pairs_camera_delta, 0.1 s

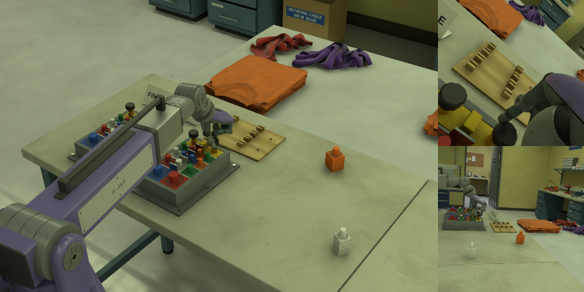R -13 -16 1783, 2 82 57, 62 -46 64, 4, tips 3 31 122, 25 63 123, 6 36 81, -8 30 75, -18 32 65. Base. Camera 1115, -3 -82 -58

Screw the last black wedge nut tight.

position x=+0 y=+1 z=-1 rotation rx=-0.1 ry=+0.0 rz=+0.0 grip=-4 thumb thumb_x=+13 thumb_y=+8 thumb_z=-2 index index_x=-7 index_y=-8 index_z=-2 middle middle_x=+0 middle_y=+0 middle_z=+0 ring ring_x=+0 ring_y=+0 ring_z=+0 little little_x=+0 little_y=+0 little_z=-1 | base forward=+0 left=+0 turn_left=+0.0
